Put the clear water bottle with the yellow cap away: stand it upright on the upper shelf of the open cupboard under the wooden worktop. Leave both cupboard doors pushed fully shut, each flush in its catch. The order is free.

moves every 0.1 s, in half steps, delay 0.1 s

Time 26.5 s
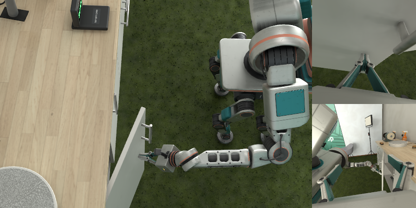C562 R554758547500507400400492499144e562826654 L499903406430566529538499593000e631851393

L390498532
L396498527e396514527
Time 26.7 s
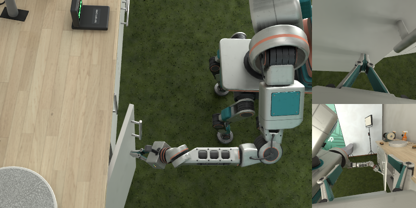C562 R554758547500507400400492499144e562826654 L490903409431566529537499593000e622853394

L404498521e403510529
L416500516e414506528
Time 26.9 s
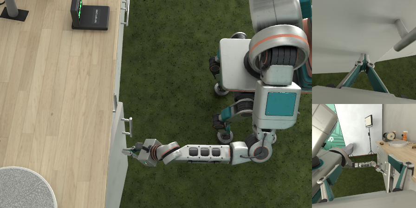C562 R554758547500507400400492499144e562826654 L482903411431567528537499593000e613854396

L432500511498500499500e430500523
L448500507e445498517
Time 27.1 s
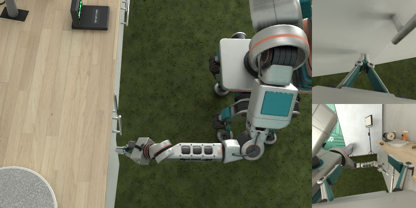C562 R554758547500507400400492499144e562826654 L475903412431567528537499593000e606854399

L459498504e456498514
L465498504
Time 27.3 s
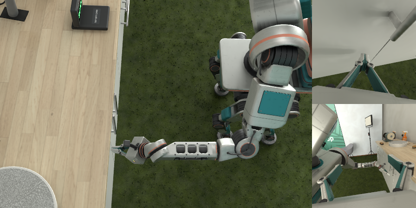C562 R554758547500507400400492499144e562826654 L471903413431567528537500593000e601854400

L476500503
hold
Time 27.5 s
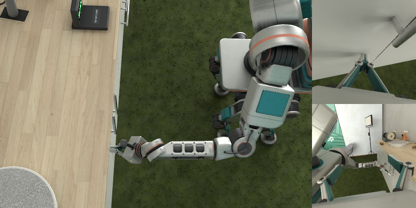C562 R554758547500507400400492499144e562826654 L468903413431567528537500593000e597854401

hold
hold
L519492499500500500533
